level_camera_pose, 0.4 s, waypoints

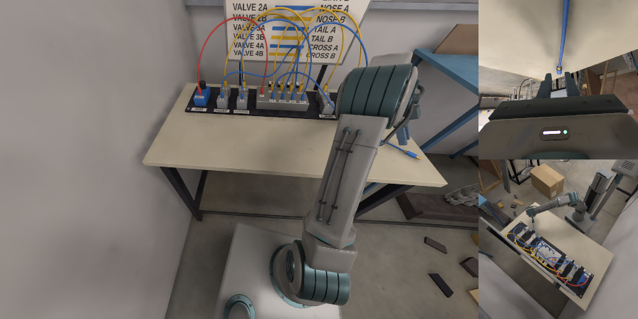R 581 403 398, 48 75 -46, 70 0 72, 25. Base. Camera 453, 0 79 61, 100 0 0
R645601350548575454570500572025 B500500500

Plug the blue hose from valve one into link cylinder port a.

R653604343546575451573500568025
